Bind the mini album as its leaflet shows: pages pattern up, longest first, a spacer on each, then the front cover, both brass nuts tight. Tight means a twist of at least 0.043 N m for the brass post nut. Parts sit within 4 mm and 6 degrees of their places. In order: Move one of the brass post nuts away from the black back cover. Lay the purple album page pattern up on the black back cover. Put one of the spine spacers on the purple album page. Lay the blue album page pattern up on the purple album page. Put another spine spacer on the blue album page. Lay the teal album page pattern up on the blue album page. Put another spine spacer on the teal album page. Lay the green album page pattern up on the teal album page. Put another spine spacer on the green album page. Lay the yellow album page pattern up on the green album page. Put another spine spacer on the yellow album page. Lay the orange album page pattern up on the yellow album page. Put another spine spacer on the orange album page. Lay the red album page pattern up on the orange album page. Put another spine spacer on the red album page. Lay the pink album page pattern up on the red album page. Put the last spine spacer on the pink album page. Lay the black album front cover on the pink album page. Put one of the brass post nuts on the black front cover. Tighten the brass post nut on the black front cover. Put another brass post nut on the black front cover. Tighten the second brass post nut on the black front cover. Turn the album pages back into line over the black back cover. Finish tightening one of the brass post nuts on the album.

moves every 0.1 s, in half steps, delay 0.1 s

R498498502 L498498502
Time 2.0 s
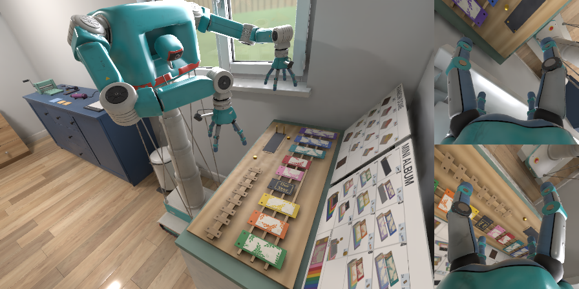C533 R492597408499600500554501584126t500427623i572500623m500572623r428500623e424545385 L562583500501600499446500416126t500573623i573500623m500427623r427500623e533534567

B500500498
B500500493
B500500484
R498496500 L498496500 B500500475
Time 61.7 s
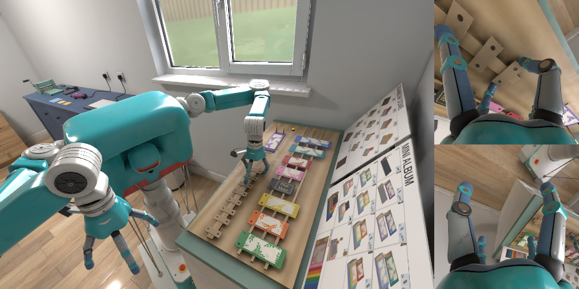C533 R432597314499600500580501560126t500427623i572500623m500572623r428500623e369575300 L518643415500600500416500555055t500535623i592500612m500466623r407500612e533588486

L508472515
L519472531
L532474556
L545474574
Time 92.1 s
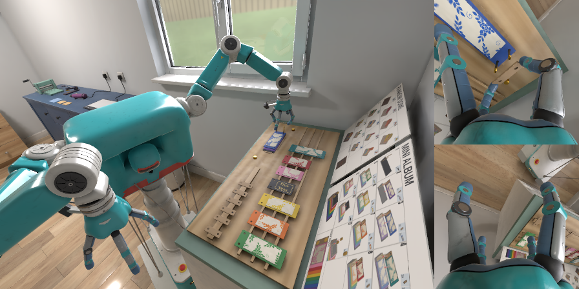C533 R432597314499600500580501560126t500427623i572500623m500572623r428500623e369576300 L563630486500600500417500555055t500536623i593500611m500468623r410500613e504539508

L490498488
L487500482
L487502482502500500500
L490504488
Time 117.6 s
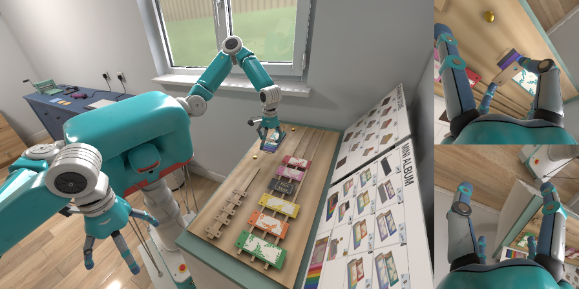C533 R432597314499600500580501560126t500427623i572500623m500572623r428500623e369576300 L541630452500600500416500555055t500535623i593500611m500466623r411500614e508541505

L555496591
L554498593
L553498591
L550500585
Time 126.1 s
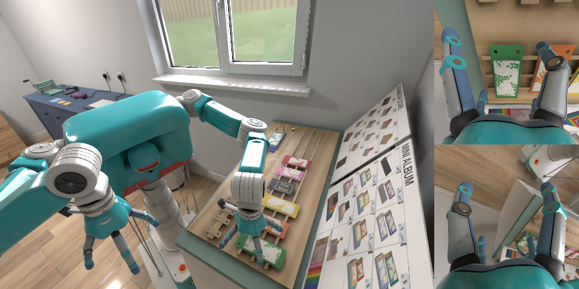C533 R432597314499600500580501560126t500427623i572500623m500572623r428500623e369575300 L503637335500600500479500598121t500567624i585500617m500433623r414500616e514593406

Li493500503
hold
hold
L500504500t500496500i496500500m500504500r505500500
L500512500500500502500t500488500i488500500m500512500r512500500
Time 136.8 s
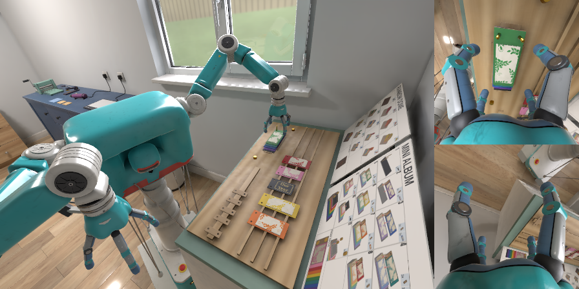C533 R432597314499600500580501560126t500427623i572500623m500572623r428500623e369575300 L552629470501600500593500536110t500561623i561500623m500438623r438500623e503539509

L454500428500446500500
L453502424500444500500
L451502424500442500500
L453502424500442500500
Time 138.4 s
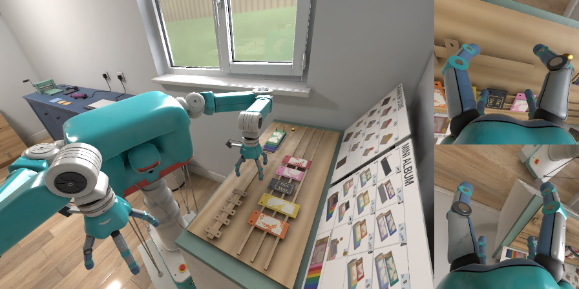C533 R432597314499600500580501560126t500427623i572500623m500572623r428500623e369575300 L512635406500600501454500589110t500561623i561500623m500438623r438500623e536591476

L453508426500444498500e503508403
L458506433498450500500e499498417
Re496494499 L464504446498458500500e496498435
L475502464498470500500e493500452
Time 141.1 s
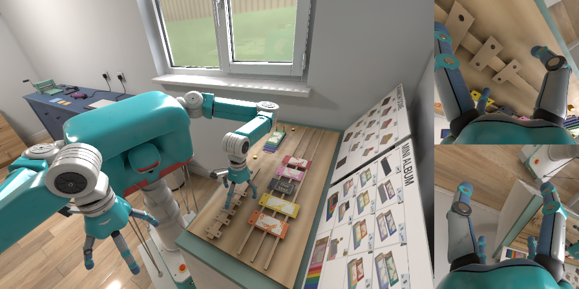C533 R432597314499600500580501560126t500427623i572500623m500572623r428500623e369575300 L499642386500600500416500555098t500557623i596500609m500445624r404500608e535597448

Lt500494500m500510500
Lt500493500m500504500
Lt500492500m500504500
Lt500499500m500501499
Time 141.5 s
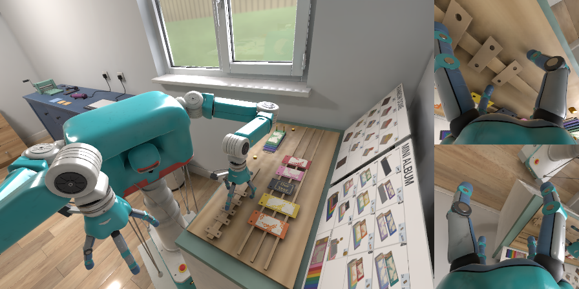C533 R432597314499600500580501560126t500427623i572500623m500572623r428500623e369575300 L499643386500600500416500555081t500549623i596500609m500455623r404500608e535598449

Lt500503500i499500502m500505499r502500502
Lt500499500i501500500m500505500r501500500
Lt500489500m500511500
Lt500488500m500506500r499500499
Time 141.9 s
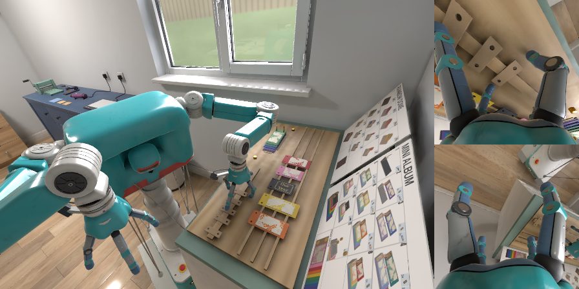C533 R432597314499600500580501560126t500427623i572500623m500572623r428500623e369575300 L499643386500600500416500555074t500547623i596500609m500460623r405500610e535598449

Lt500488500m500505500
Lt500495500m500504500
Lt500495500
Lt500498499i499500501m500504499r499500499
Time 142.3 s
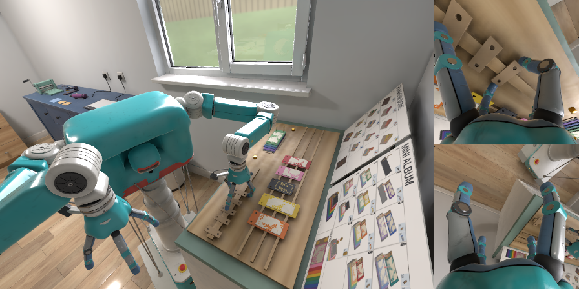C533 R432597314499600500580501560126t500427623i572500623m500572623r428500623e369575300 L499643386500600500416500554056t500535623i596500609m500466623r405500610e535598449

L498498500i497500502m500503499r501500500
Lt500497499i497500503m500504499r501500501
Li497500503
Li497500503
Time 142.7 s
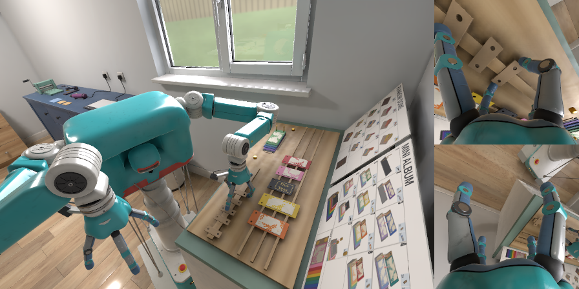C533 R432597314499600500580501560126t500427623i572500623m500572623r428500623e369575300 L499643386500600500416500554055t500535623i594500611m500466623r408500612e535598448

Li499500501r500500499
hold
L500490502r501500501
L500478502r502500502
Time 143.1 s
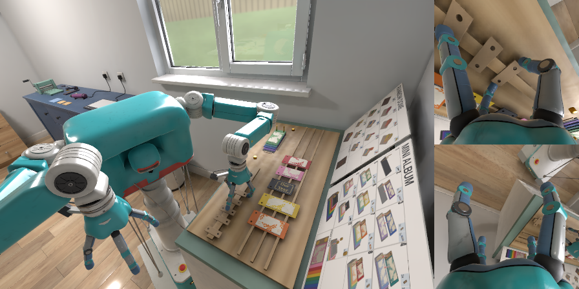C533 R432597314499600500580501560126t500427623i572500623m500572623r428500623e369575300 L499643386500600500416500555055t500535623i592500612m500466623r408500612e535598448

L506472513
L516474529r501500501
L530478553
L546482572502500502500
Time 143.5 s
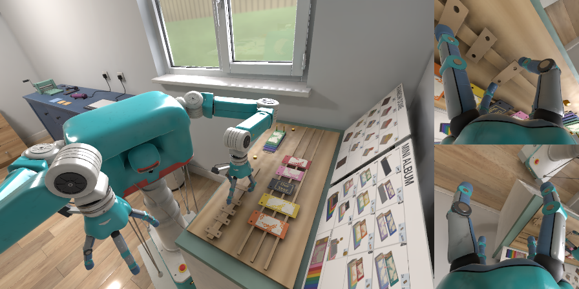C533 R432597314499600500580501560126t500427623i572500623m500572623r428500623e369575300 L501638390500600500416501555055t500535623i592500612m500466623r409500613e536595451

L552486585r499500499
L555486589
L555484591
L555484591
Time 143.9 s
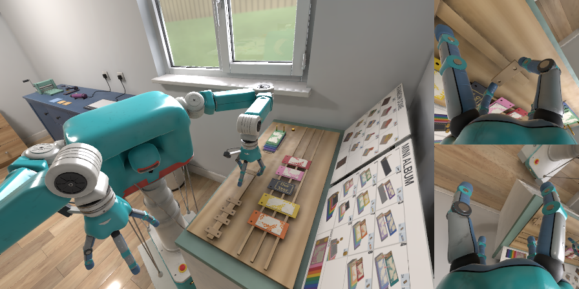C533 R432597314499600501580501560126t500427623i572500623m500572623r428500623e369575300 L513636408500600500416499555055t500535623i592500612m500466623r409500613e536587474

L555484589
L557484590
L557484592
L557484592
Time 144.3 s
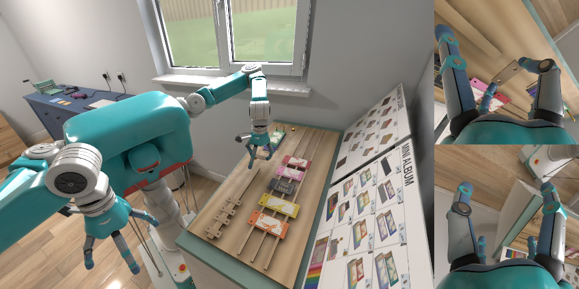C533 R432597314499600500580501560126t500427623i572500623m500572623r428500623e369575300 L525633427499600501416499555055t500535623i592500612m500466623r410500614e528569496

L557484592
L557484592
L557484592498500498500e440436519
L557488592
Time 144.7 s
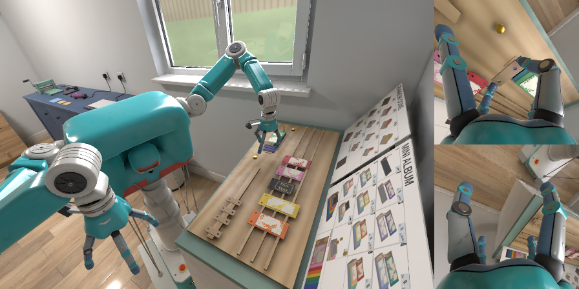C533 R432597314499600500580501560126t500427623i572500623m500572623r428500623e369575300 L538630447499600501416499555055t500535623i592500612m500466623r410500614e513546505

L557492592
L557496592
L555498591
L553498591
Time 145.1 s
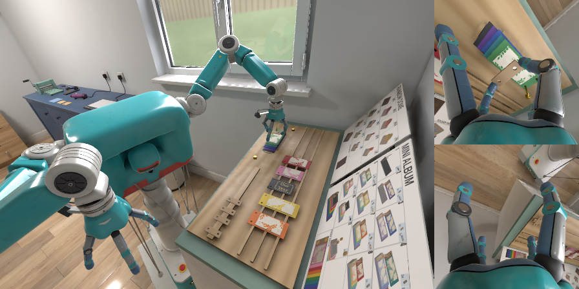C533 R432597314499600500580501560126t500427623i572500623m500572623r428500623e369575300 L550629466500600500416500554055t500535623i592500612m500466623r410500614e504539508

L550500585
L543500573
L532500554
L521498536
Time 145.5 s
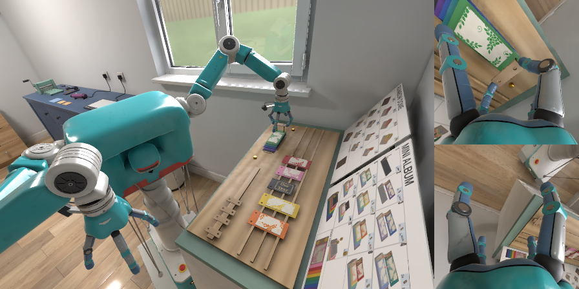C533 R432597314499600500580501560126t500427623i572500623m500572623r428500623e369575300 L560630483500600500416500554055t500535623i592500612m500466623r410500614e503540510

L509498518
L503498507
hold
hold
hold
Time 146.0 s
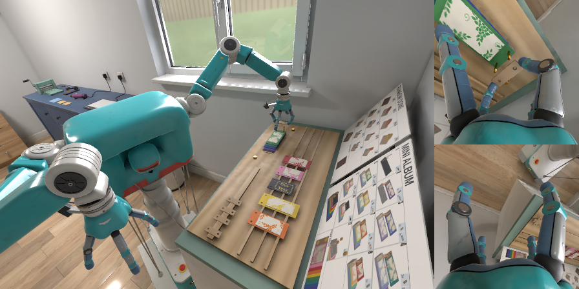C533 R432597314499600500580501560126t500427623i572500623m500572623r428500623e369575300 L563630486500600500416500555055t500535623i592500612m500466623r410500614e504541510

hold
hold
L493498493500502500500
L488502486
L490508486
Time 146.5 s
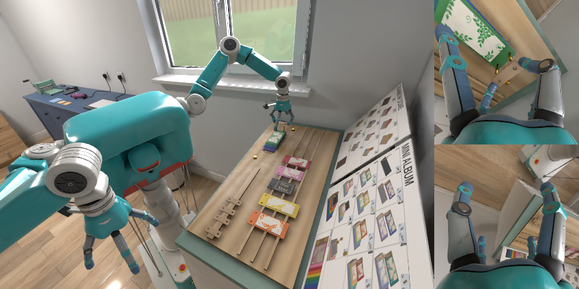C533 R432597314499600500580501560126t500427623i572500623m500572623r428500623e369575300 L562630485500600500417500555055t500535623i592500612m500466623r410500614e504541510

L495512493
L498514498
L498516502
L498526502
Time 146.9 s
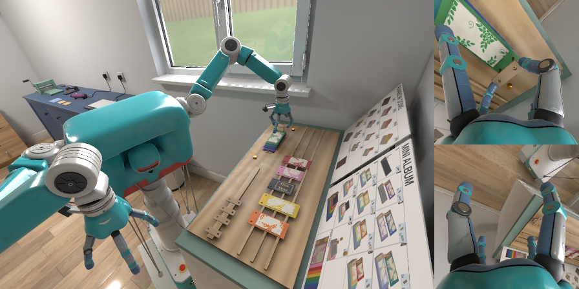C533 R432597314499600500580501560126t500427623i572500623m500572623r428500623e369575300 L561633483500600500417500555055t500535623i592500612m500466623r410500614e505541509

L500532500
L500530500
L500524502
L498514502
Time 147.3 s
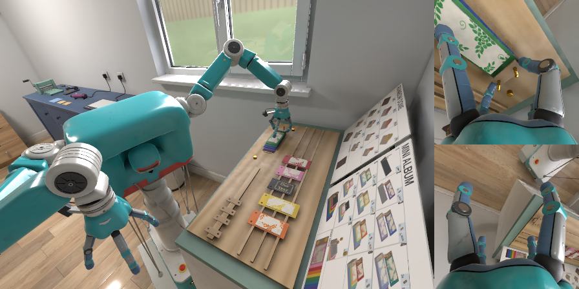C533 R432597314499600500580501560126t500427623i572500623m500572623r428500623e369575300 L561640483500600500417500555055t500535623i592500612m500466623r410500614e507544509

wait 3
Lt500498500
Lt500499500m500501500r499500499
Lt500501500m500499500r499500500
Lt500502500m500498500
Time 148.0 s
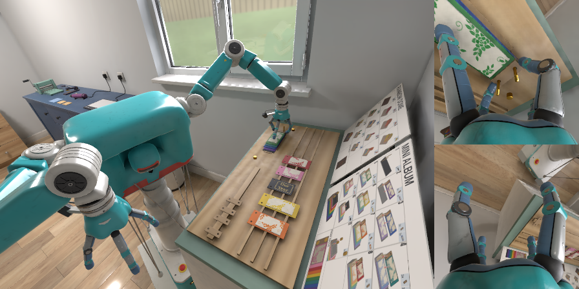C533 R432597314499600500580501560126t500427623i572500623m500572623r428500623e369575300 L561641483500600500417500555056t500535623i592500612m500466623r411500614e508545509

Lt500504500m500496500r499500499
Lt500504500m500496500r499500500
Li501500499m500496500r498500498
Li503500498r496500497
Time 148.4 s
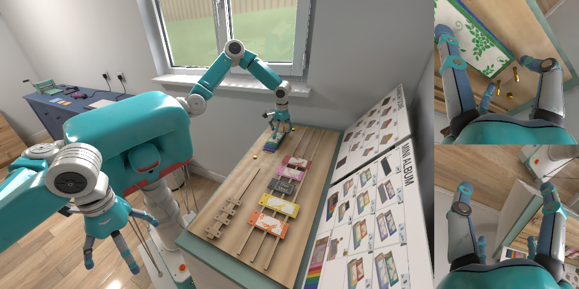C533 R432597314499600500580501560126t500427623i572500623m500572623r428500623e369575300 L561641483500600500417500555063t500539623i592500612m500462623r409500613e508545509

Li503500497
Li503500497r497500497
Lr496500497
hold
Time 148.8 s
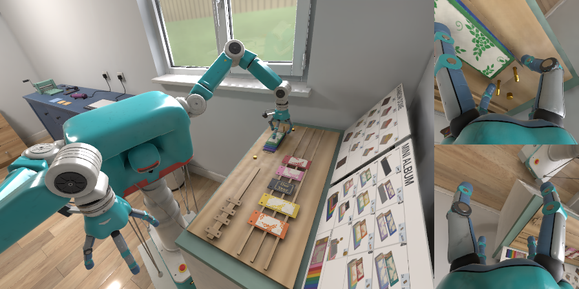C533 R432597314499600500580501560126t500427623i572500623m500572623r428500623e369575300 L561641483500600500417500555066t500540623i595500610m500461623r408500612e508545509

Li501500499
L500496500t500504500m500496500r497500497
L500486500t500513500m500487500r497500497
L500474500t500520500m500479500r497500497
L498456500t500517500m500482500r498500498
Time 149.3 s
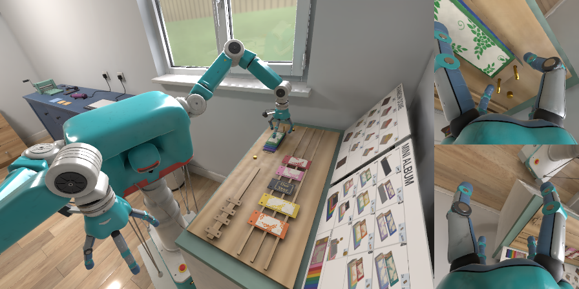C533 R432597314499600500580501560126t500427623i572500623m500572623r428500623e369575300 L561639483500600500417500555081t500548623i596500608m500453623r406500611e508544509

L496444497
L493450481500504500500
L486468457500510500500r498500498
L480486432500514502500
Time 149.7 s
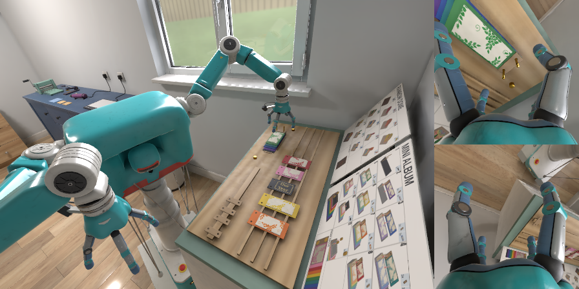C533 R432597314499600500580501560126t500427623i572500623m500572623r428500623e369575300 L560630480500600500418500557109t500561623i596500608m500439623r407500612e504541509

L475496413500518502500r498500498
L471500402500520500500r498500498
L469502400500520500500r496500496
L469504400500520500500
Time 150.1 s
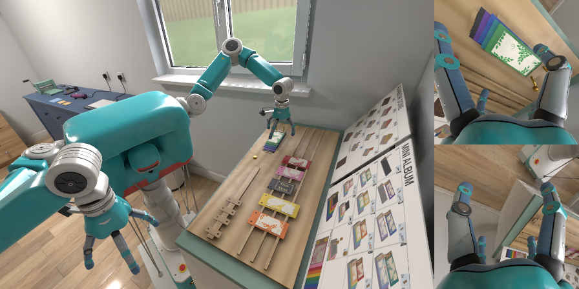C533 R432597314499600500580501560126t500427623i572500623m500572623r428500623e369575300 L554629461500600501426500568109t500561623i596500608m500439623r409500613e508543508

L469506400498520500500
L469506400498520500500
L469506400500518502500
L469508400500520502500
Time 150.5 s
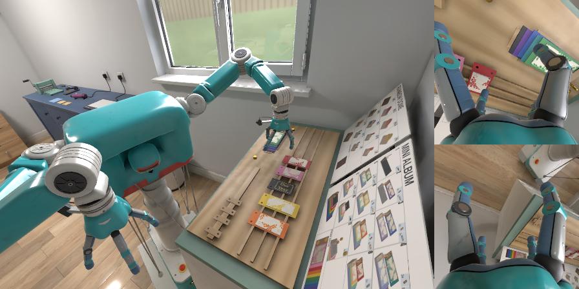C533 R432597314499600500580501560126t500427623i572500623m500572623r428500623e369575300 L548630440500600500437500578109t500561623i596500608m500439623r408500612e518554504

L469510400500520500500
L469508402500520500500
L469508400500520500500
L469508400498520500500e536562408
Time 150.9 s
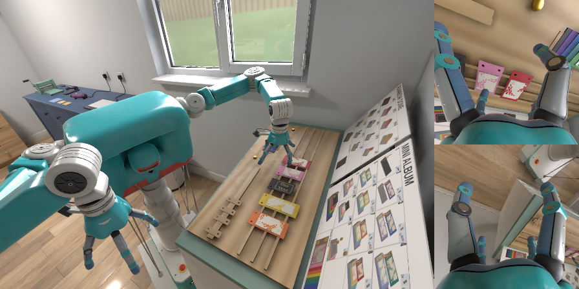C533 R432597314499600500580501560126t500427623i572500623m500572623r428500623e369575300 L541633418500600501449499586109t500561623i596500608m500439623r408500612e530573492

L469508402498520500500e527550403
L469508402500520500500e519548400
L469510402500520500500e512544397
L469508400498520500500e504534395
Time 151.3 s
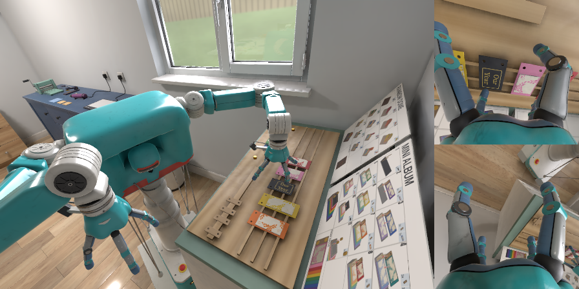C533 R432597314499600500580501560126t500427623i572500623m500572623r428500623e368574300 L534635397499600501463499593109t500561623i596500608m500439623r408500612e537585472

L470506404498520500500e497524402
L473504415500518500500
L476504430500514498500
L481504451498510500500
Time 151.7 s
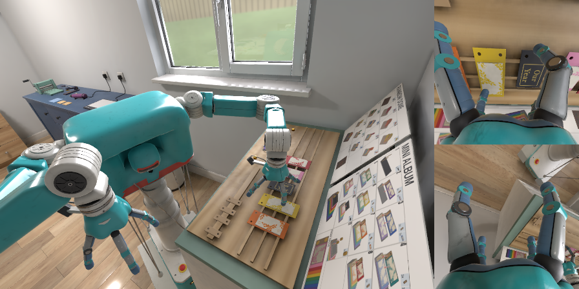C533 R432597314499600500580501560126t500427623i572500623m500572623r428500623e369574300 L528637377499600501476499597109t500561623i596500608m500439623r408500612e536591450

L488500470498506500500
L496498487
hold
hold
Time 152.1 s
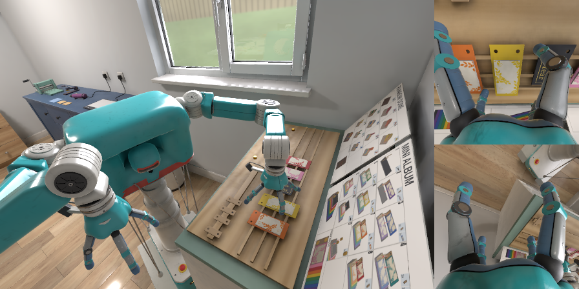C533 R432597314499600500580501560126t500427623i572500623m500572623r428500623e369574300 L527637371500600500479500598109t500561623i596500608m500439623r408500612e535592443

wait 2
Lr497500497
Lt500502500i497500503m500498500r499500500
Lt500506500i490500508m500494500r507500504
Lt500509500i482500512m500491500r514500508
Lt500509500i480500512m500491500r517500509
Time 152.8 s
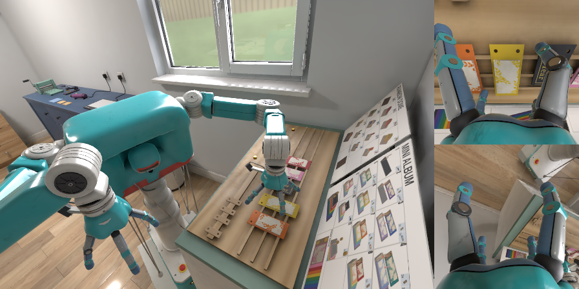C533 R432597314499600500580501560126t500427623i572500623m500572623r428500623e369574300 L527637371500600500479500598118t500566623i591500613m500435623r412500615e535592443

hold
Li492500504r507500504
hold
hold
L498504502t500495500i495500500m500504500r505500500
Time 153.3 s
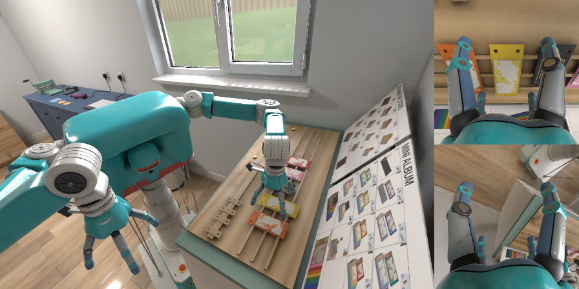C533 R432597314499600500580501560126t500427623i572500623m500572623r428500623e369574300 L527637371500600500479500598126t500573623i574500623m500427623r426500623e535592443

L498512502t500488500i487500500m500512500r513500500
L498520502498502500500t500489500m500512500
L500520502t500491499i489500499m500511499r511500499
L499518504t500494500i496500500m500504500r504500500
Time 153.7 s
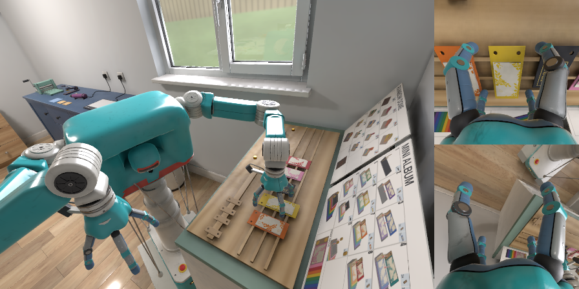C533 R432597314499600500580501560126t500427623i572500623m500572623r428500623e369574300 L526640371500600500480500598112t500563624i562500624m500438624r438500624e535594443

L498512502t500498500i499500500m500501500r501500500
Lt500501501i493500501m500507501r507500501
L500500502t500502500i498500500m500502500r502500500
L500498502
